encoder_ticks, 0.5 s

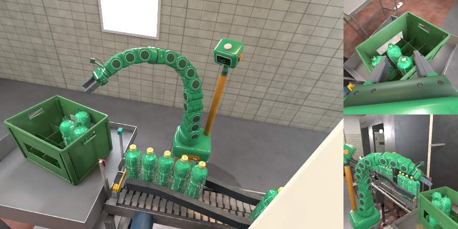R joints 61 2 9 19 0 15 158, 327 -629 446, 52 -62 -58, -76 -65 0, 60. Camera 1137 -85 975, -80 -6 -60, -15 98 10
2738,2075,2150,2265,2046,2214,3846,60

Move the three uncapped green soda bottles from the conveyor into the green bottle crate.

2739,2074,2149,2262,2047,2220,3848,60
